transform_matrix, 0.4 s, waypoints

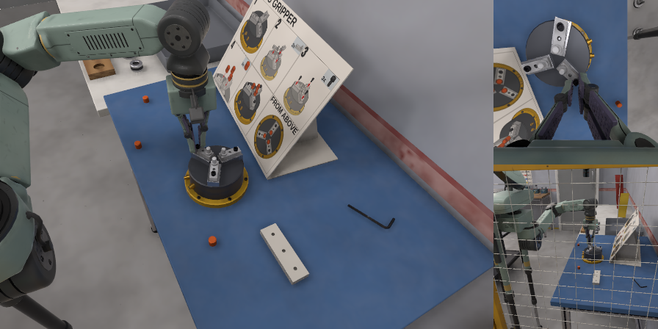R 578 150 104, 0 0 -100, -97 25 0, 9. Camera 419 -334 601, 33 57 -75, 88 -47 4
matrix: -0.255 -0.967 0.000 0.578 -0.967 0.255 0.002 0.150 -0.002 0.001 -1.000 0.104; gripper: 0.009

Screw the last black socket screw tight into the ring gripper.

matrix: -0.901 -0.433 0.002 0.582 -0.433 0.901 0.003 0.146 -0.003 0.002 -1.000 0.104; gripper: 0.007
